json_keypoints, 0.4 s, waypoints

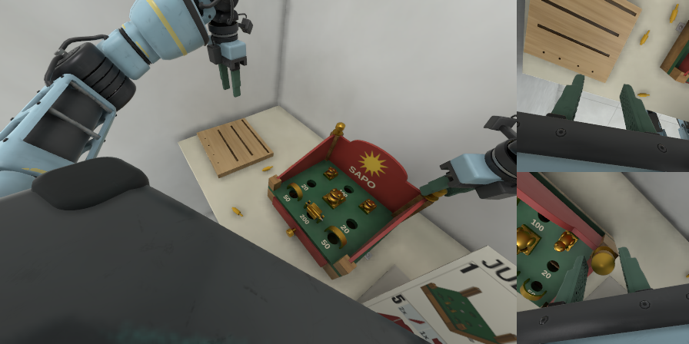R 538 -227 218, 20 9 -98, 42 -91 0, 41. L 574 351 304, 0 0 -100, -39 -92 0, 47. Base. Camera 157 36 553, 55 29 -78, 47 -88 0
{"right": {"points": [513.2, -237.8, 335.2, 524.8, -199.6, 218.0, 550.2, -254.6, 218.3]}, "left": {"points": [574.1, 351.6, 423.7, 561.1, 320.4, 303.7, 587.1, 382.2, 303.6]}, "base": [0.0, 0.0, 0.000]}

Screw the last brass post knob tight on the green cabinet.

{"right": {"points": [536.4, -226.8, 338.3, 524.2, -199.0, 218.3, 549.7, -253.9, 218.3]}, "left": {"points": [574.1, 351.5, 423.8, 561.1, 320.3, 303.9, 587.2, 382.1, 303.7]}, "base": [0.0, -0.1, 0.000]}
